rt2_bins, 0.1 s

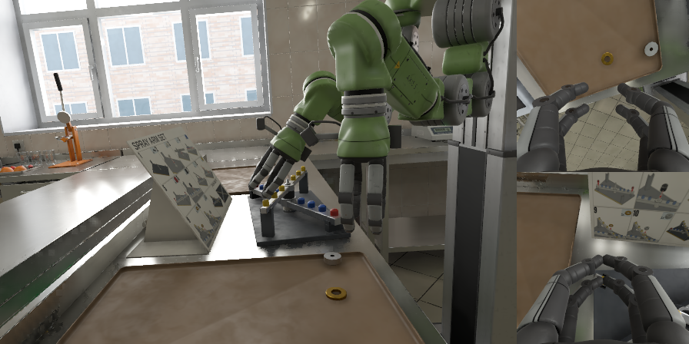R 561 258 134, 60 6 -80, 10 -99 0, 0, tips 18 -6 146, 18 7 147, -18 6 146, -18 -7 146. L 401 529 147, 0 0 -100, -37 -93 0, 41, tips 19 28 146, 18 -29 146, -18 -29 146, -18 29 146. Base. Camera 537 1016 327, 3 -98 -20, -100 -2 -7

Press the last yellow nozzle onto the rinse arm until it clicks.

0 128 128 125 128 128 128 255 128 128 128 128 129 128 128 129 128 128 127 128 128 128 128 128 128 128 171 128 128 128 128 128 128 128 128 128 128 128 128 128 128 128
